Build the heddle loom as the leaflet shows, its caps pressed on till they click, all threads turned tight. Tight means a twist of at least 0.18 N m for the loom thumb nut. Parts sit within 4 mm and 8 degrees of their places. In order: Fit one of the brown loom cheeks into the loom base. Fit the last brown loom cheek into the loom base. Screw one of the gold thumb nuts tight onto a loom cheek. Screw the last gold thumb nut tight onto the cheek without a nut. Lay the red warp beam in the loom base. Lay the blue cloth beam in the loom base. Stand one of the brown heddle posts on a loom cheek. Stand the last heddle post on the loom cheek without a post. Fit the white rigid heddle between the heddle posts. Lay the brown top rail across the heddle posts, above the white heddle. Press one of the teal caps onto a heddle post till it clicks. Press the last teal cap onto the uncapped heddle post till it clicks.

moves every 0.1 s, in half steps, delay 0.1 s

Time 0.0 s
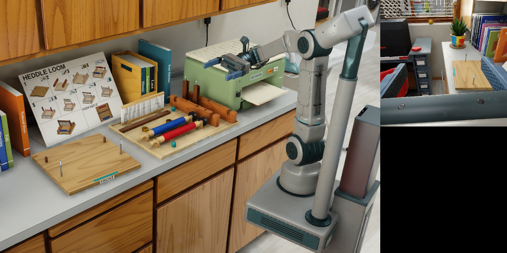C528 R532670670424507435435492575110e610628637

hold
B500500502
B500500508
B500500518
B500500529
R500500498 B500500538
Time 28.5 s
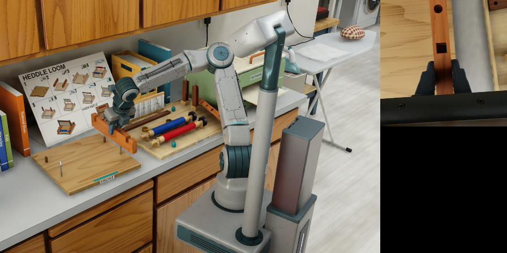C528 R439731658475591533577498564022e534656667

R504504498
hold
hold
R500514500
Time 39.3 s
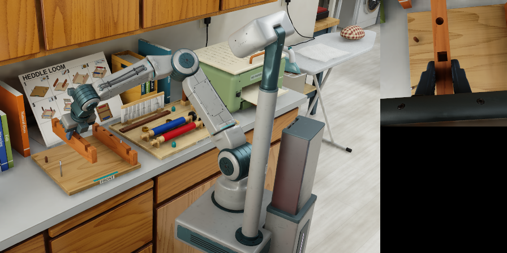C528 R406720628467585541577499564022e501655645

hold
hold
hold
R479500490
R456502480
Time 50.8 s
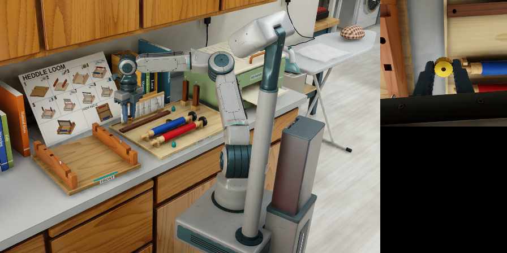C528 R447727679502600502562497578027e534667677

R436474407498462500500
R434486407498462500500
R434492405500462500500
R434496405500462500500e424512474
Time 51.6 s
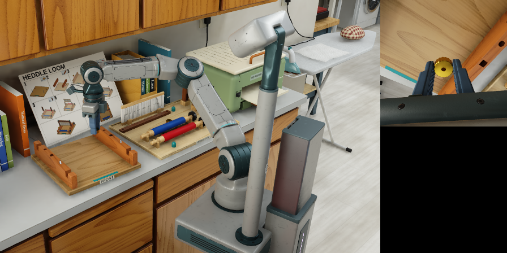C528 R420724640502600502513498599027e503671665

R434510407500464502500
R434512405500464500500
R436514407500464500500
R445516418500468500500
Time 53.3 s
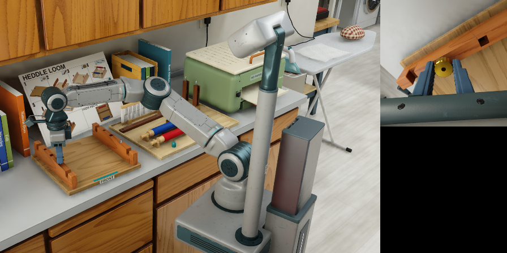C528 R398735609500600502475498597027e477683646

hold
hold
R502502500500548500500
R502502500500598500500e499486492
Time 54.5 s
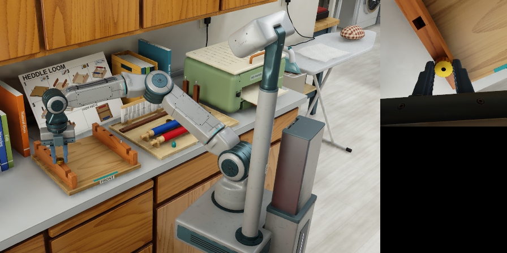C528 R398735610500600501600500507027e480673640

R502502500500624498500e504480482
R502502500500624498500
R502502500500624500500
R502502500500624500500e504482480
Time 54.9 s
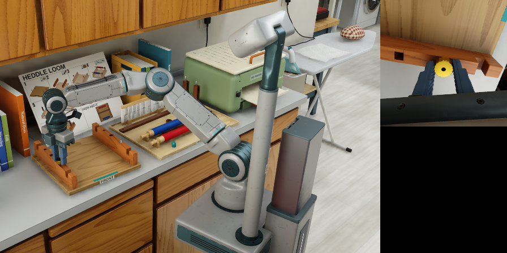C528 R398735610500600501568501427027e481668635

R502502500500624500500
R502502500500624500500
R502502500500622500500
R502502500500622500500e502484478
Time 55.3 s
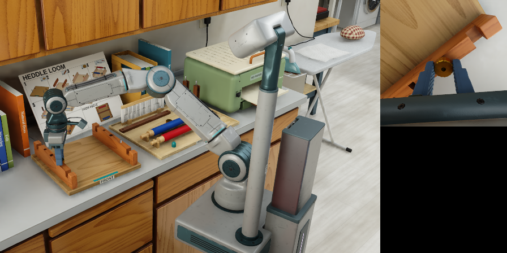C528 R398735610499600502487502401027e482665630

R502502500500624500500
R502502500500624500500
R502502500500624500500
R502502500500624500500
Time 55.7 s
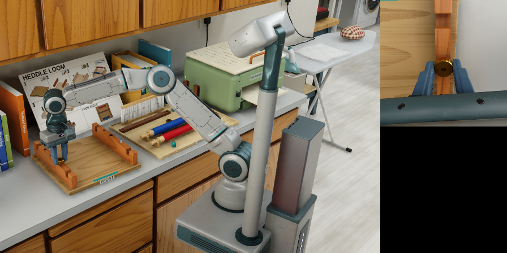C528 R398735610500600502416501446027e483661625

R502500500500624500500e500490476
R502500500500624500500
R502500500500624500500
R502500500500624500500
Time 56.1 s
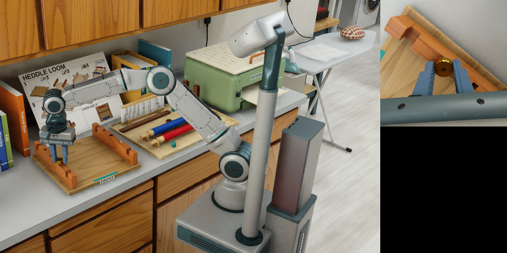C528 R398735610500600502405500531027e483659619

R502500500500622500500e502492476
R502500500500618500500
R502500500500592500500
R502500500500562500500
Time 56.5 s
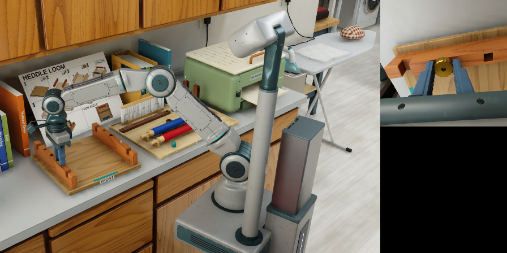C528 R398735610500600501460499592027e483658614

R502502500500544500500e498494458
R502502500500542500500e498492424
R502502500502542500500e494500402
R502502500502538500500e492508406
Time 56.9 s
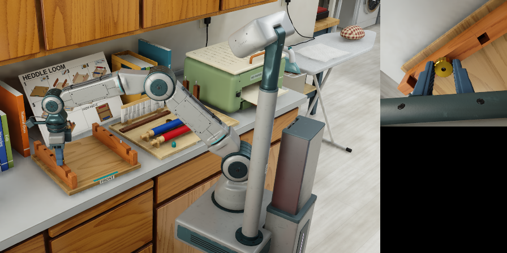C528 R398735610500600500493500600027e483657602

R502500500502522500500
Re498504474
R502500500500500500500
hold
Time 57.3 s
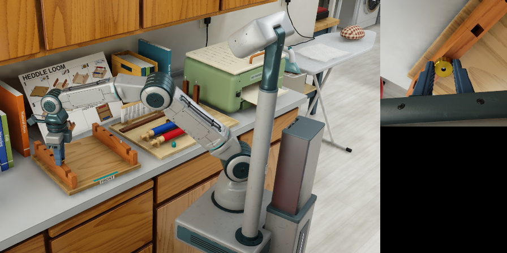C528 R398734610500600501507499600027e482658594

hold
R502500500500500500510
hold
hold
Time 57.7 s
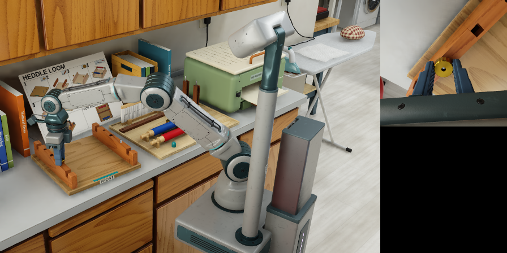C528 R398735610500600500508500600037e482658594

hold
R500500500500488500500
R500500500500446500500
R500500502500402500500
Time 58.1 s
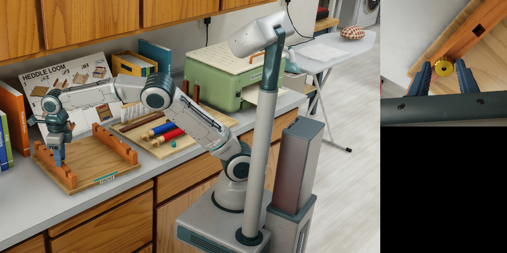C528 R398735609500600501492499600037e483658595

R498500500500380500500
R498498500500376500500
R500498500500376500500
R500500500500376500500
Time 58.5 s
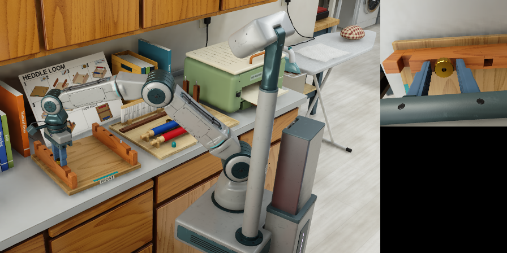C528 R398734610500600501419499559037e483657600

R500502500500378500500
R500500500500378500500
R502500500500376500500
R502500500500376498500
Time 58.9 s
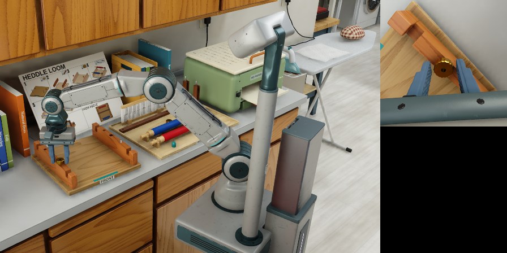C528 R398735610500600501403500475037e484656606

R500500500500376498500
R500500500500378500500
R500500500498378500500
R500500500500376500500
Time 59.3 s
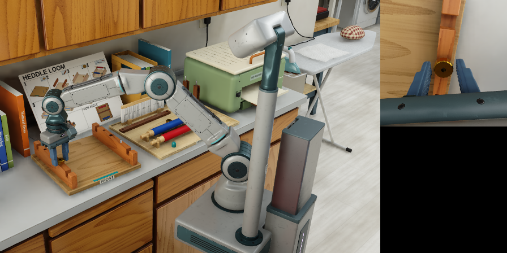C528 R398735609500600501457501410037e484657611

R500500502500376500500
R500500500500376500500
R500498500500378498500
R500500500500378500500
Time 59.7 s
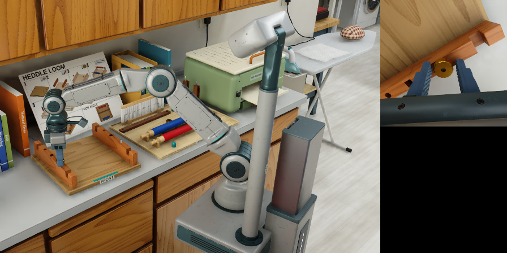C528 R398735610500600501543501410037e483659617

R502500500500376500500
R502500500500376500500
R500500500500376500500
R500500500500378500500
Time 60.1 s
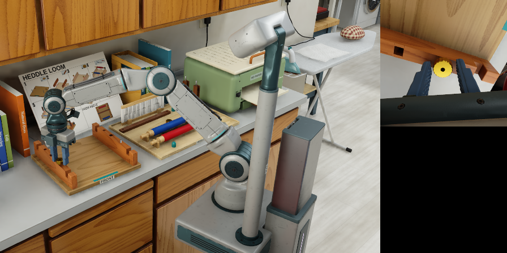C528 R398735610500600501597500475037e483660622

R502500502500378500500e495516533
R500500500500376500500
R498500500500376500500
R500500500500376500500
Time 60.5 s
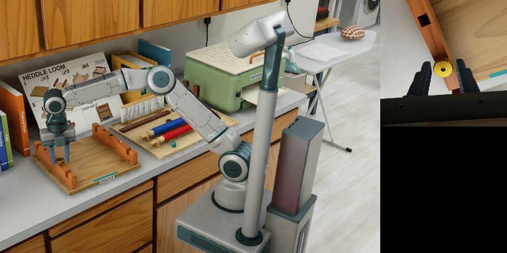C528 R398735610500600502581499559037e482664628

R500500500500378500500
R502502500500378498500
R500500500500376498500
R500500500500388500463
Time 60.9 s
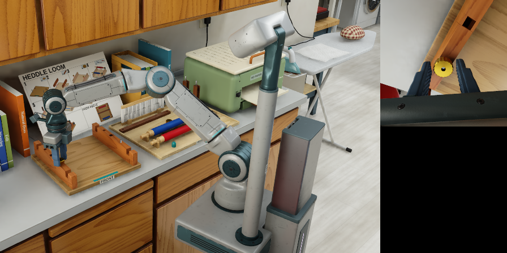C528 R398735609501600502506498600037e481667633

R500500502500430500500
hold
R502500500500496500500
R502500500500512500500
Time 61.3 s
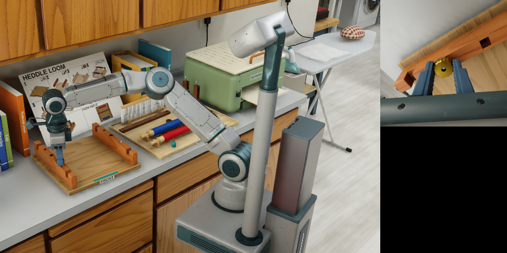C528 R398735610500600502475498597027e481668634

R502500500500554500500
R502500500500598500500
R502500500500620500500e502484482
R502500500500624500500
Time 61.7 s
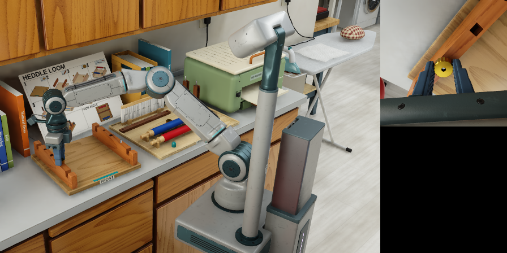C528 R398735610501600502531498595027e482666632

R502500500500624500500
R502500500500626500500
R502500500500626500500
R502500500500626500500
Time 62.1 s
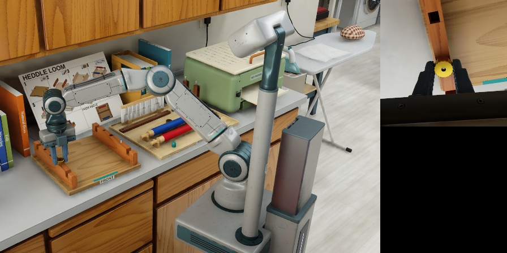C528 R398735610501600501593499537027e482662627

R502500500500624500500
R502500500500624500500
R502500500502624500500
R502500500502626500500
